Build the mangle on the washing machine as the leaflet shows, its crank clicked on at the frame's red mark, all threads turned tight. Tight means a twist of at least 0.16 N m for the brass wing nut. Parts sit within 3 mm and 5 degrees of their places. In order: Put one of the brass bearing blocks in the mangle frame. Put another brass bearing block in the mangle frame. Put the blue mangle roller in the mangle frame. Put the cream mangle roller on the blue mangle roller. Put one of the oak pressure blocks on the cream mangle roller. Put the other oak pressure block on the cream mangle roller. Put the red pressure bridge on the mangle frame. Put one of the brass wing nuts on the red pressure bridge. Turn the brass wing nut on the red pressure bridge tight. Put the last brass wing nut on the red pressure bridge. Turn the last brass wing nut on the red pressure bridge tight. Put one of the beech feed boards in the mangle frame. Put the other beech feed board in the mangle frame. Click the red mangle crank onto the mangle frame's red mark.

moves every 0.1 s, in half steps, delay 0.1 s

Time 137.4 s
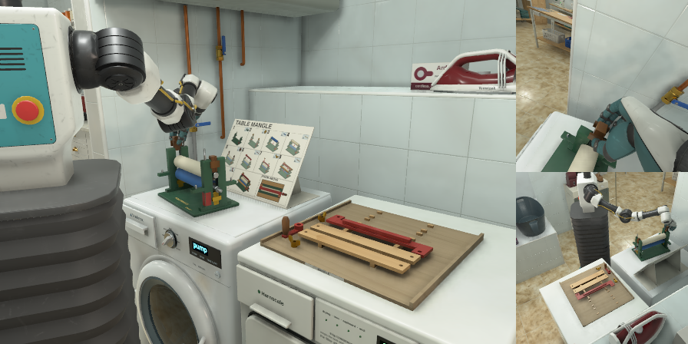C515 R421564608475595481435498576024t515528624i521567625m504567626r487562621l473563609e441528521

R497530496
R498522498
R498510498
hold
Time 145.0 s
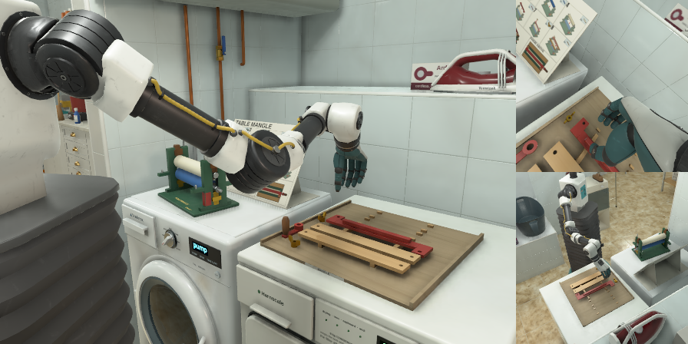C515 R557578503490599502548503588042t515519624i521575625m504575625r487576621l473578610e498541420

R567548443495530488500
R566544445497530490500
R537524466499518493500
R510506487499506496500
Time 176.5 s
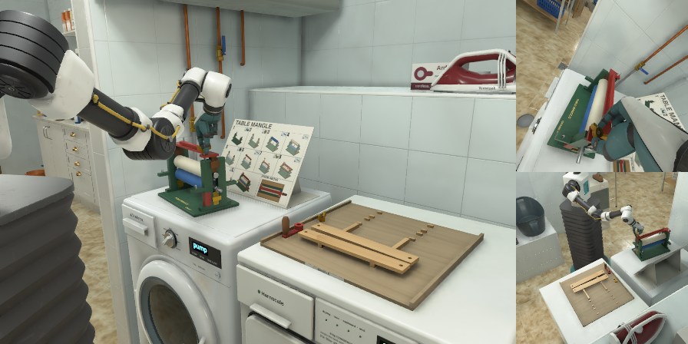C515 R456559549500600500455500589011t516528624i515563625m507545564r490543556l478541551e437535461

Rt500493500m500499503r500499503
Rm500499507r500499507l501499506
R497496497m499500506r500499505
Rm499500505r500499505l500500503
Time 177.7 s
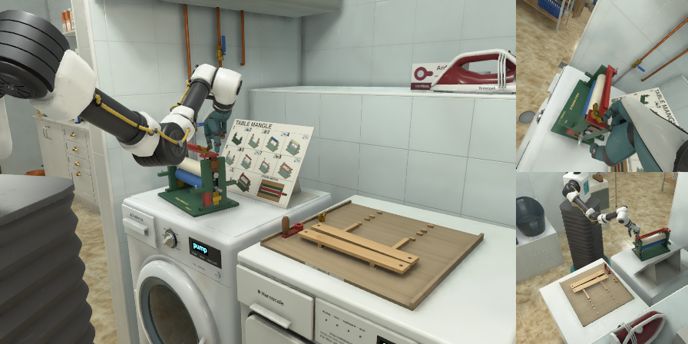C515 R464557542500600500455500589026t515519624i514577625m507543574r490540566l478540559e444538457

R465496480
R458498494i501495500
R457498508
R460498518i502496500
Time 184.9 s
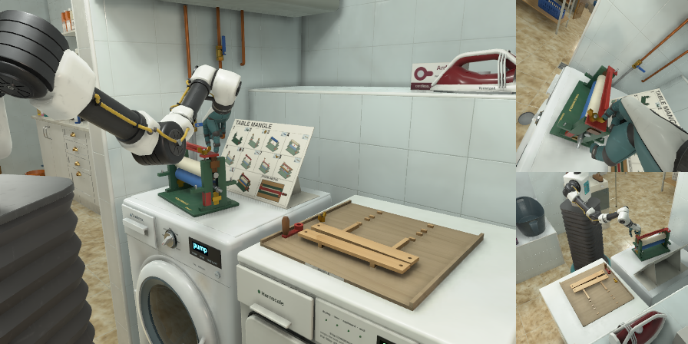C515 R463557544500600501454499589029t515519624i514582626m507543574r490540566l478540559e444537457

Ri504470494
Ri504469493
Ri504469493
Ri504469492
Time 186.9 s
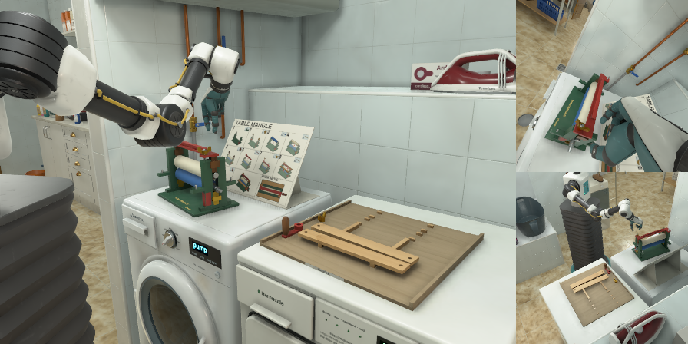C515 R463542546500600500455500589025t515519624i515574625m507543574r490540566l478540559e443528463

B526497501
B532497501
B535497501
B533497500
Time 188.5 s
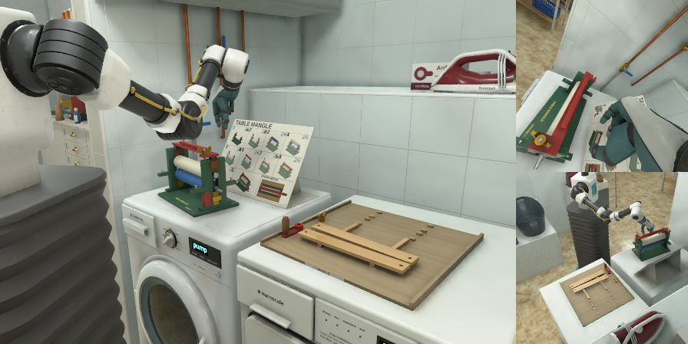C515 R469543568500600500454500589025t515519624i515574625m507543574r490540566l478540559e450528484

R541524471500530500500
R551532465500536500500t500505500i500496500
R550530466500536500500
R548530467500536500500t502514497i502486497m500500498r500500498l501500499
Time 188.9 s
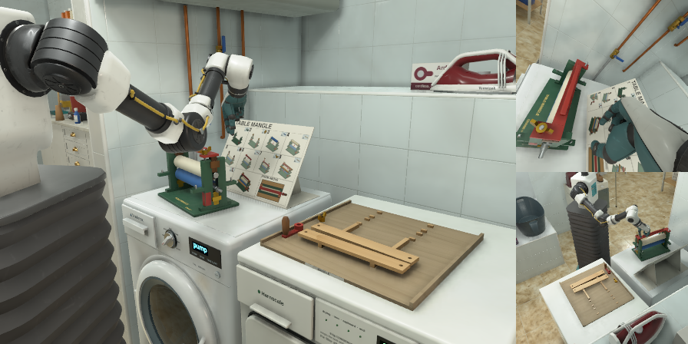C515 R478548562500600500474500597017t515524624i515570625m507543574r490540566l478540559e453535479

R546530467500536500500t501505499i501495499m500501500r500500499l501500500
R546530467502536499500t501514496i501486496m500500498r500500498l501500498
R547530466502536499500t499493502i498507502m500500501r500500501l500499501
R548528467500536500500
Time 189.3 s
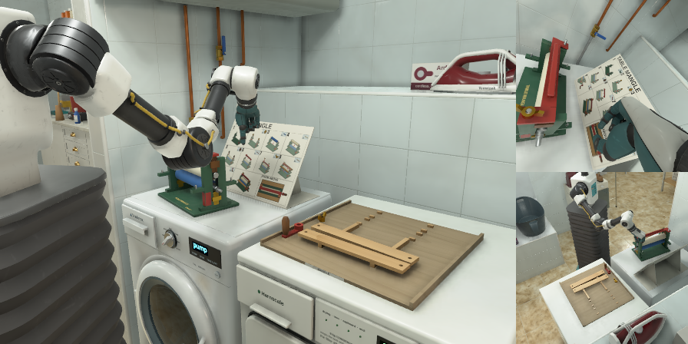C515 R487555556500600500498500600004t516534622i516560623m507544573r490540565l479540559e457543470

R550530466500538500500
R550530466499536498500
R550530466499536498500
R548530467500536500500
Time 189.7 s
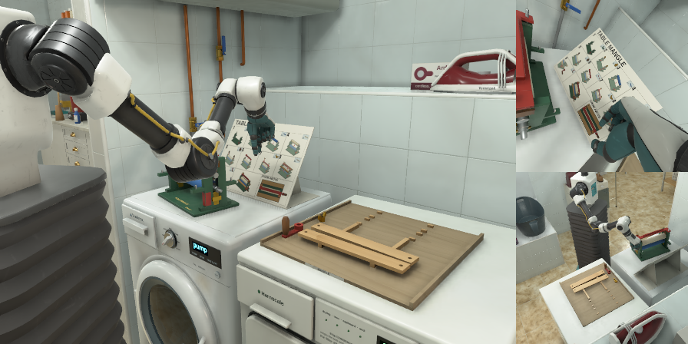C515 R500562549500600500528500596015t515526625i515568625m507543574r490540566l479539560e460548463

R546530467500536500500
R547530466500536500500
R550530466500536500500
R550530466500536500500
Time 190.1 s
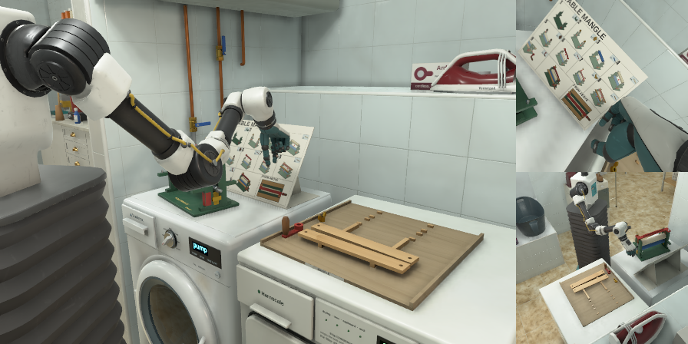C515 R511570542499600500553500585015t515525625i515568625m507543574r490540566l479539560e463551456

R550530466500538497500
R548530467500536497500
R548530467500536500500
R548528467500536500500
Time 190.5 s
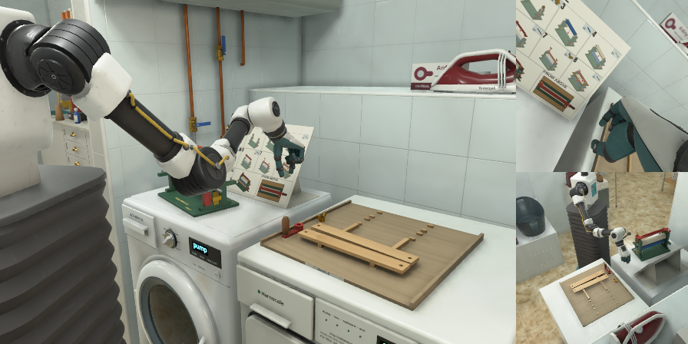C515 R522577535500600500574500568015t515525625i515568625m507543574r490540566l479539560e465553452

R548528467500536500500
R547530466500536500500
R548528467500536497500
R548528467500536497500
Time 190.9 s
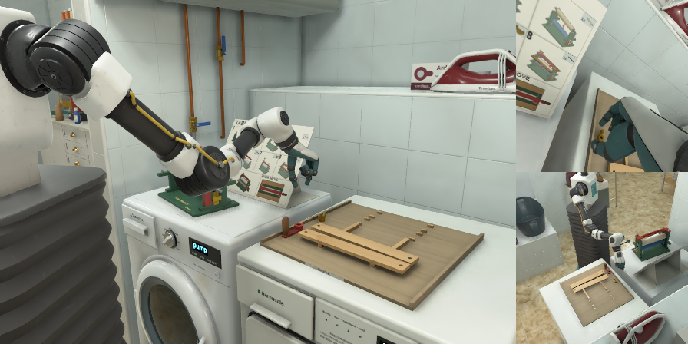C515 R532584529499600501588500548016t515525625i515568625m507543574r490540566l479539560e468552450

R548528467500536500500
R547530466500536500500
R544528468500534500500
R526514481499522498500
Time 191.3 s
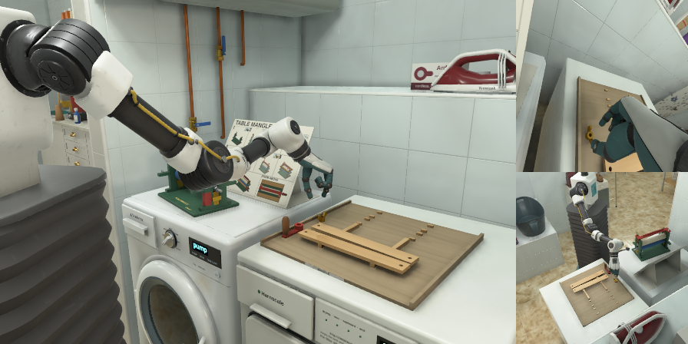C515 R544592521500600501598500519016t515525625i515568625m507543574r490540566l479539560e469549452

R506500492
hold
hold
hold
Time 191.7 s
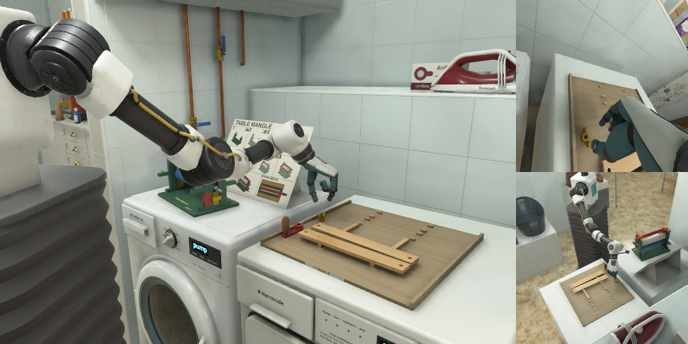C515 R547593520500600500599500513016t515525625i515568625m507543574r490540566l479539560e470548454

hold
R499498498
hold
R499496498
R499494498
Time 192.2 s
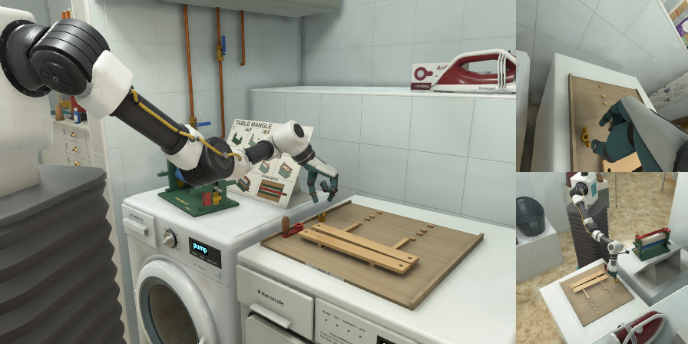C515 R547594519500600500599500513016t515525625i515568625m507543574r490540566l479539560e470548454

hold
hold
R496520498
R496542501
R496552501
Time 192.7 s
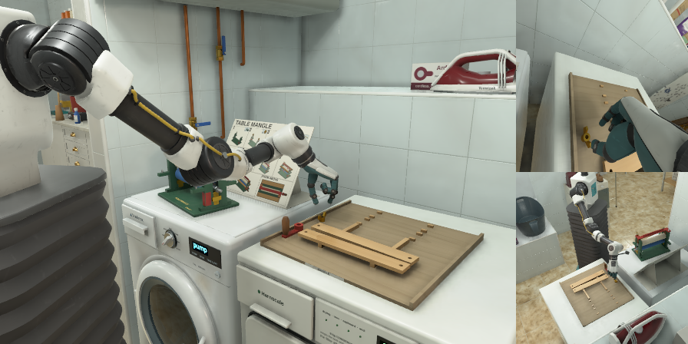C515 R547595520500600500599500513016t515525625i515568625m507543574r490540566l479539560e470548454

R496546501
R496538498
R497526497
R497512497
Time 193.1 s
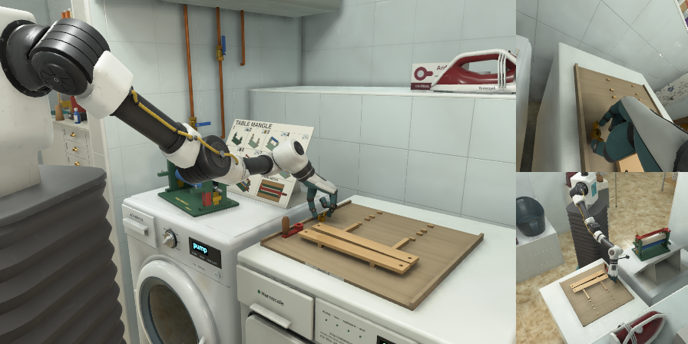C515 R547607520500600500599500513016t515525625i515568625m507543574r490540566l479539560e468547457

hold
hold
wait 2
Rt500507500i500495500
hold
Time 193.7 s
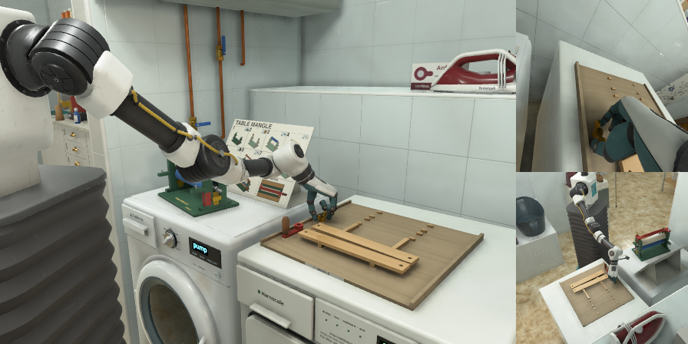C515 R547608520500600500599500513015t515526625i515568625m507543574r490540566l479539560e467547458

Rt500506500i501494500
Rt500505500i501494500
Rt500505500i501494500
Rt500504499i500496499
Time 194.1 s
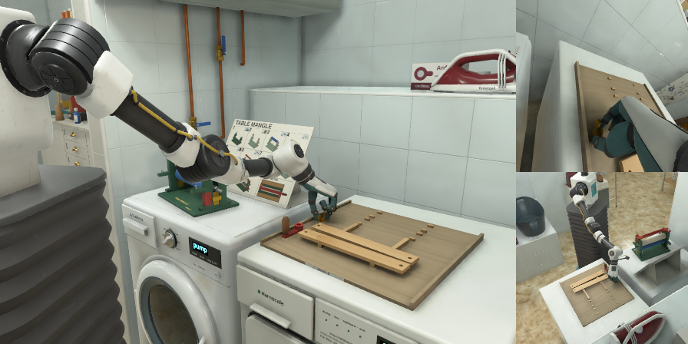C515 R547608520500600500599500513006t515532625i515563626m507543574r490540566l479539560e467547458

Rt501508497i501492497m500500498r500500498l500501498
Rt501512495i502488495m500500497r500500497l501500497
R496494498t501512496i502489496m500500497r500500497l501501497
R496476498t501513496i502489496m500500497r500500497l501501497
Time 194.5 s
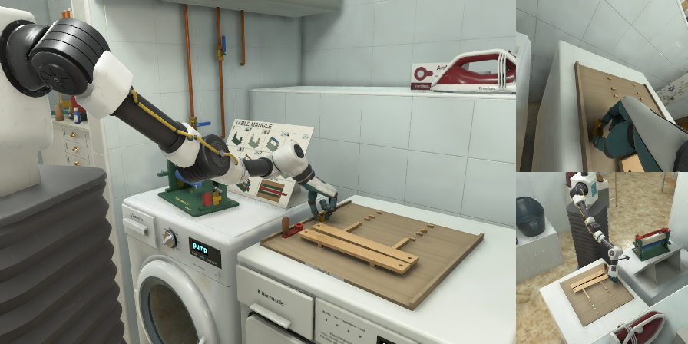C515 R547608520500600500599500513004t515533624i515561625m507543573r490540564l479539558e467547458

R497456497m500500497r500500497
R499432496m500500497r500500497l500500498
R497414497m500500497r500500497l500500498
R499402498
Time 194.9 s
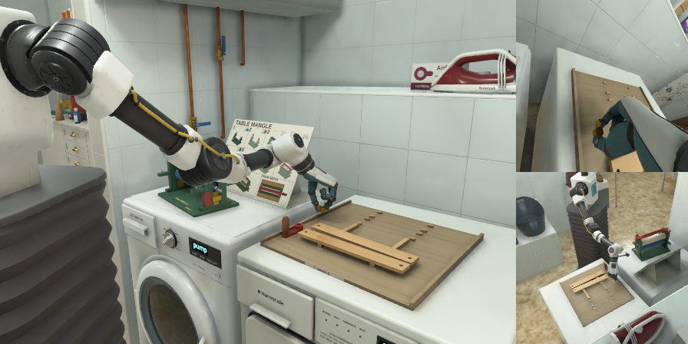C515 R547598520501600500599499513004t515534624i516561625m507544568r490540560l479540554e469548455

R496400498t501512497m500500497r500501497l500501498
R496394498
R493390504500498500500m500500497l500501498
R475400521500490500500
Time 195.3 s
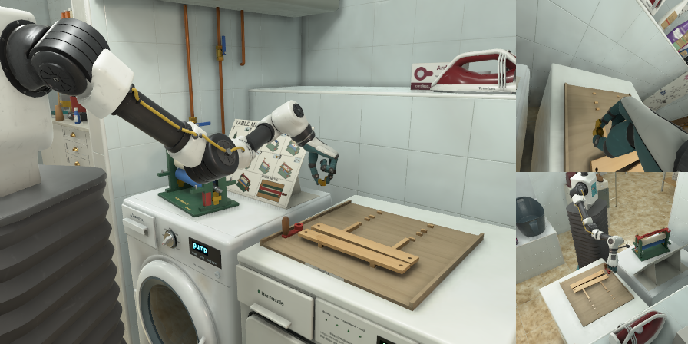C515 R547577520501600500599499513004t515534624i516561625m507544565r490541557l478541552e472546454

R455412537500480500500m500501498r500501499l500501499
R436432554500472500500
R426448564500468500500
R424460568500466500500r499502500
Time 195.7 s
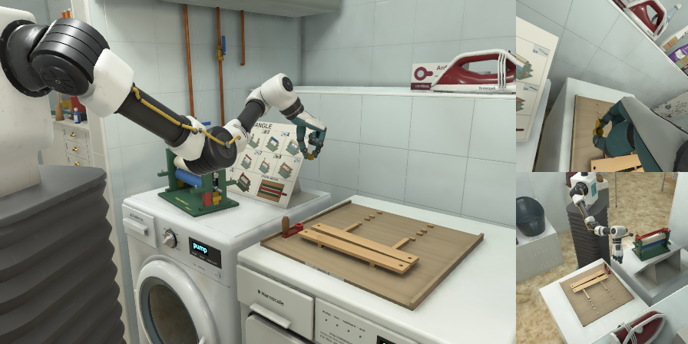C515 R539561527501600500597499526004t515534624i516561625m507545563r490541556l478542551e471542459

R422462573500466500500
R423466570500466500500
R423468567500466500500
R421466568500466500500
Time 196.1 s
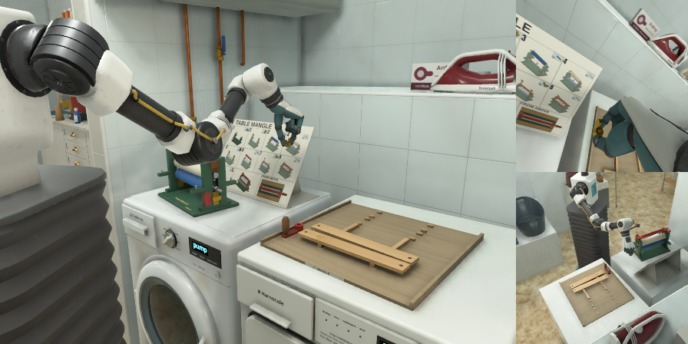C515 R520553545501600500585499552005t515534625i516561625m507545563r490543556l478542551e462540469

R423464570501466502500
R421466571501466502500
R421466571500466500500
R421466571500464500500
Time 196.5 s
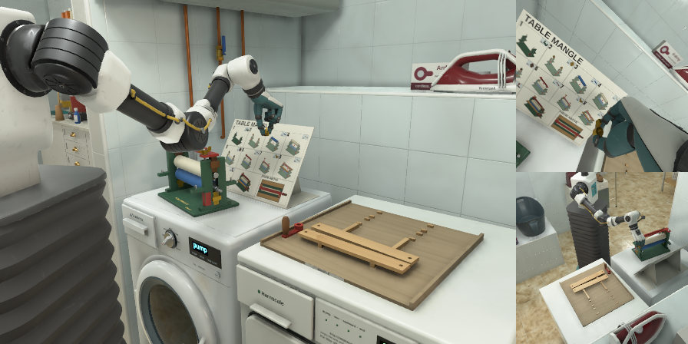C515 R504547560500600500569500572005t515534625i516561625m507545563r490543556l478542551e454535479

R426466564503468500500
R454478538503480500500
hold
hold
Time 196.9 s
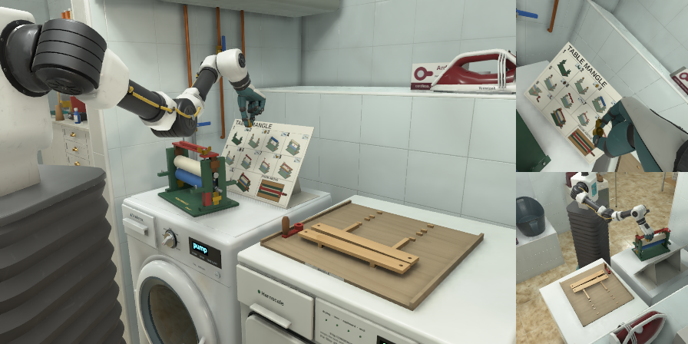C515 R492542572500600500554500584004t515534625i516561625m507545563r490543556l478542551e446527486

hold
R497496497
hold
hold
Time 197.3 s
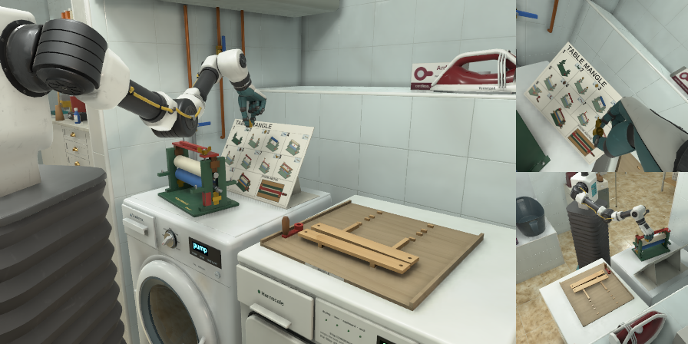C515 R492542571500600501554499584005t515534625i516561625m507545563r490543556l478542551e447527486

R495496497
hold
hold
hold
B501501504
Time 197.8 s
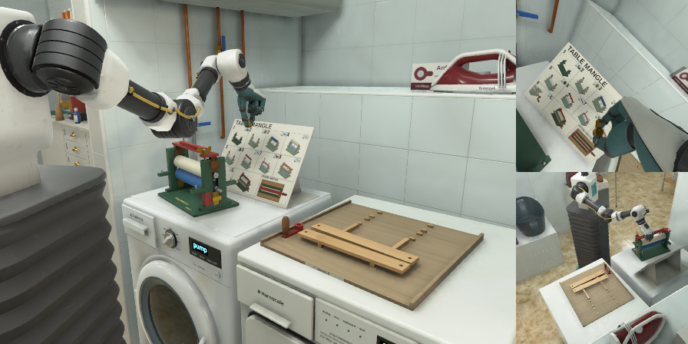C515 R492542571500600501554499584005t515534625i516561625m507545563r490543556l478542551e446527486

B503503516
R496496501499500498500 B505506533
B507509549
B509511559
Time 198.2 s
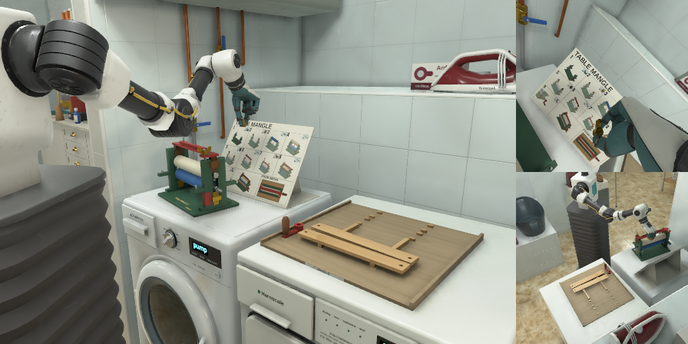C515 R487542575500600501552499586004t515534625i516561625m507545563r490543556l478542551e442527491

B510512564
B510513566
B508512560
B507509550
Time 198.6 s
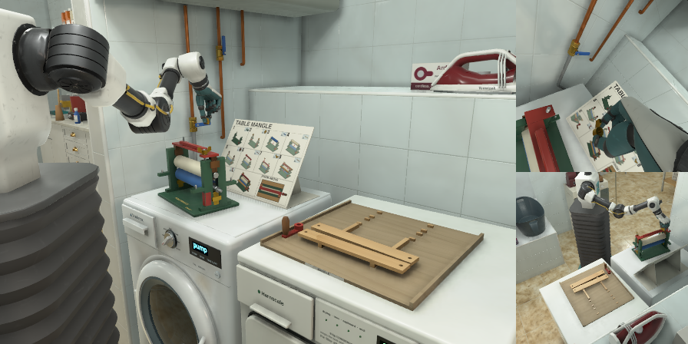C515 R448542601500600500533500594004t515534625i516561625m507545563r490543556l478542551e423527507

B505506536
R504494494 B503503519
hold
hold
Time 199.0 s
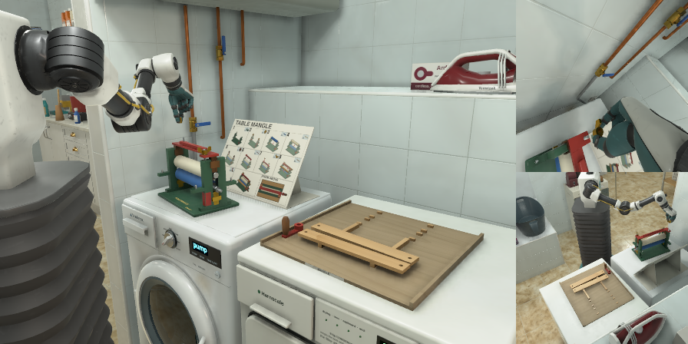C515 R425542610501600500522500598004t515534625i516561625m507545563r490543556l478542551e412527514

hold
hold
hold
R501526502
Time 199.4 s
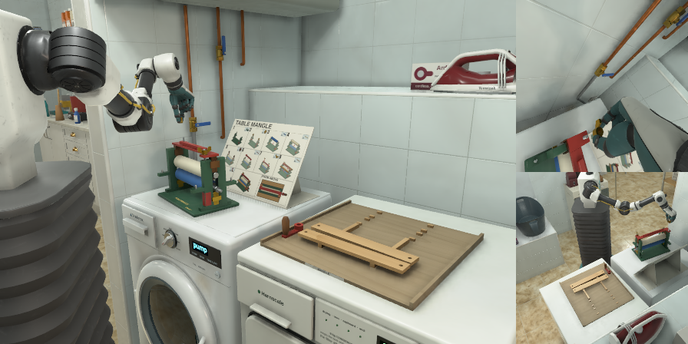C515 R426542610500600500522500598004t515534625i516561625m507545563r490543556l478542551e412527514

R508552504500502500500
R509558501
R504542499
R499522498
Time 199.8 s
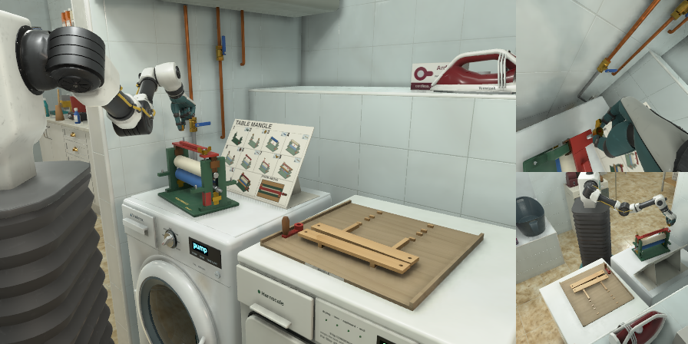C515 R427551611500600500523500597004t515534625i516561625m507545563r490543556l478542551e413530513

hold
hold
Rt502512496i501489497r500500499
hold
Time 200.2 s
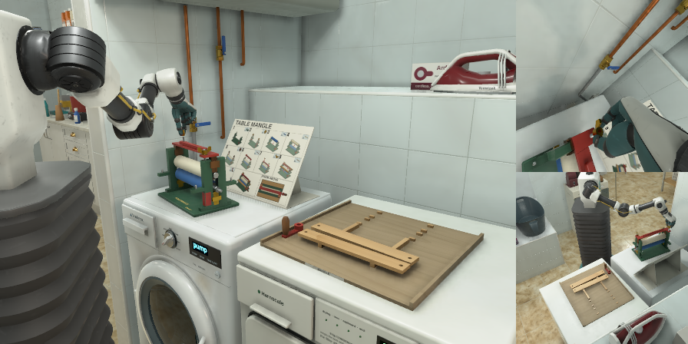C515 R427554611500600500523500597004t515534625i516561625m507545563r490543556l478542551e413531512

hold
hold
R501494497
hold
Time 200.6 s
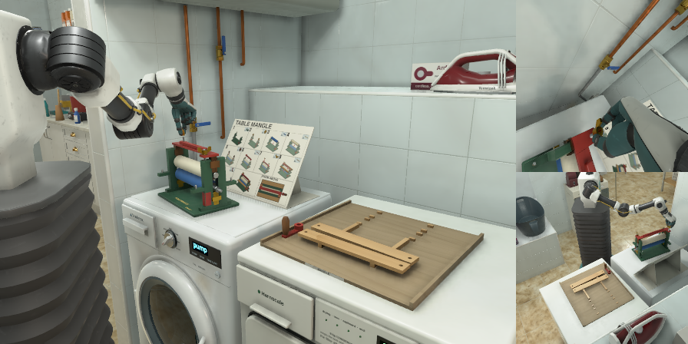C515 R427554611500600500523500597004t517535624i515562626m507545563r490543556l478542551e413531512

Rt500510497i502487496
hold
hold
R499498496
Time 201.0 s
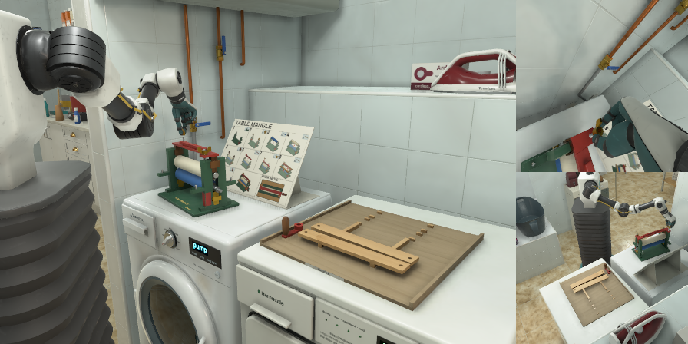C515 R427554611500600500523500597004t517535624i515562626m507545563r490543556l478542551e413531512

R499500496
R501502496
R501502496
R499504496
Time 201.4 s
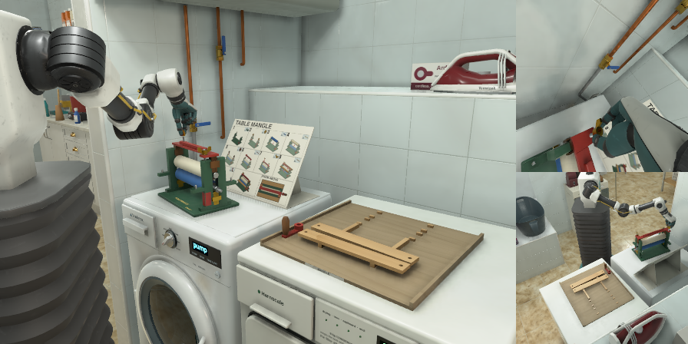C515 R427555611500600500523500597004t517534624i515562626m507545563r490543556l478542551e413532512

R497504497
R497504497t499511496
R497506497
R499508496
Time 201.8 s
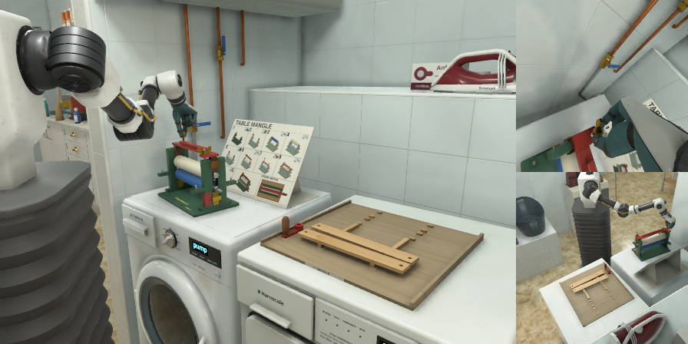C515 R427556611500600500523500597004t516534624i515562625m507545563r490543556l478542551e413532512

R499508496
R499504498
hold
hold
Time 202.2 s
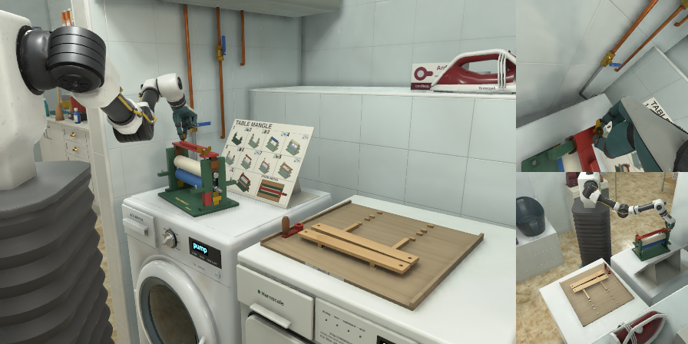C515 R427559611500600500523500597004t516534624i515561625m507545563r490543556l478542551e413533511

Rt500509498i502491498
Rt500503499i501497499
Rt500499500i500501500
Rt499497500i499503500
Rt499495500i499505500
Rt499487500i499513500m500499505r500498504l500498504
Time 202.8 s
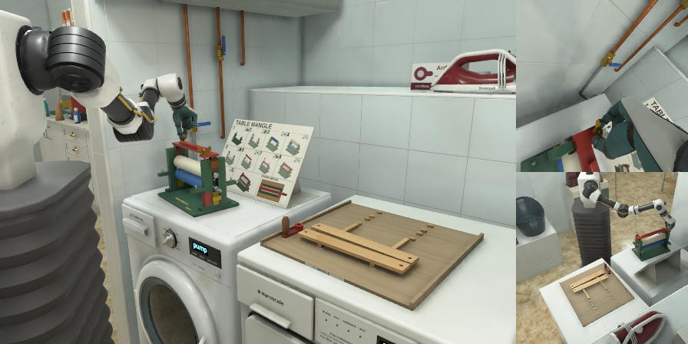C515 R427559611500600500523500597007t516532624i516562625m507545563r490543556l478542551e413533511

Rt499488500i500510500m500499504r500499504l500499503
Rt500493500m499498507r500498507l501498505
R497496497m499500506r500500504l501500503
Rm500500506r500500503l500500503
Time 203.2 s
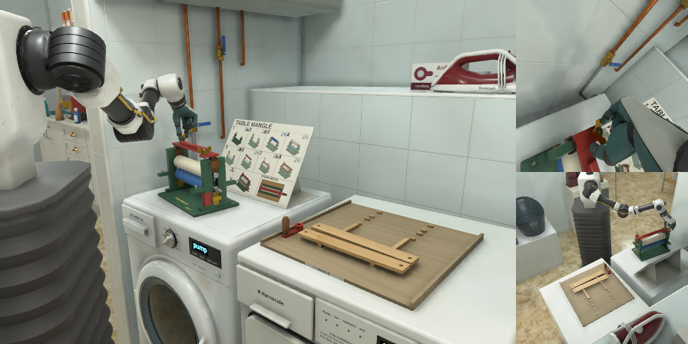C515 R427559611500600500523500597024t515519624i515574626m507543568r490541560l478540554e413533511

R500496494r500500502l500500502
R508488480r500500502
R518482466l500500501
R515486459r500500501l501500501
